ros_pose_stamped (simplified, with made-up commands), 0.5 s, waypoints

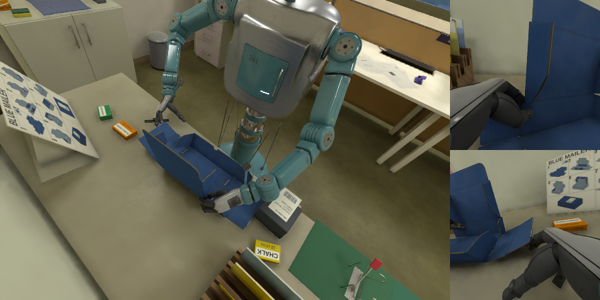R 411 -232 31, 15 79 -59, 98 -22 -5, 95, tips 15 -8 124, 21 101 125, 4 101 125. L 617 113 53, 7 -77 -64, -99 1 -12, 0, tips 17 -44 122, 20 -57 125, 4 -53 123. Base. Camera 902 276 728, -58 -27 -77, -56 81 15
right_pose: {position: {x: 0.4105, y: -0.2317, z: 0.0308}, orientation: {x: -0.703, y: -0.550, z: -0.337, w: 0.299}}
right_gripper: {position: 0.0946}
right_thumb: {thumb_x: 0.0150, thumb_y: -0.0081, thumb_z: 0.1243}
right_index: {index_x: 0.0211, index_y: 0.1014, index_z: 0.1254}
right_middle: {middle_x: 0.0043, middle_y: 0.1015, middle_z: 0.1253}
left_pose: {position: {x: 0.6172, y: 0.1127, z: 0.0533}, orientation: {x: 0.618, y: -0.660, z: 0.337, w: 0.263}}
left_gripper: {position: 0.0000}
left_thumb: {thumb_x: 0.0172, thumb_y: -0.0440, thumb_z: 0.1215}
left_index: {index_x: 0.0204, index_y: -0.0565, index_z: 0.1245}
left_middle: {middle_x: 0.0035, middle_y: -0.0528, middle_z: 0.1228}
base: {forward: 0.0000, left: 0.0000, turn_left: 0.000}

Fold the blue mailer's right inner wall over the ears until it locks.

right_pose: {position: {x: 0.4194, y: -0.2304, z: 0.0288}, orientation: {x: -0.708, y: -0.545, z: -0.326, w: 0.307}}
right_gripper: {position: 0.0957}
right_thumb: {thumb_x: 0.0151, thumb_y: -0.0082, thumb_z: 0.1245}
right_index: {index_x: 0.0213, index_y: 0.1024, index_z: 0.1253}
right_middle: {middle_x: 0.0044, middle_y: 0.1017, middle_z: 0.1253}
left_pose: {position: {x: 0.6128, y: 0.1121, z: 0.0473}, orientation: {x: 0.611, y: -0.666, z: 0.356, w: 0.239}}
left_thumb: {thumb_x: 0.0178, thumb_y: -0.0715, thumb_z: 0.1054}
left_index: {index_x: 0.0194, index_y: -0.0310, index_z: 0.1107}
left_middle: {middle_x: 0.0046, middle_y: -0.0457, middle_z: 0.1189}
base: {forward: 0.0006, left: 0.0001, turn_left: 0.000}
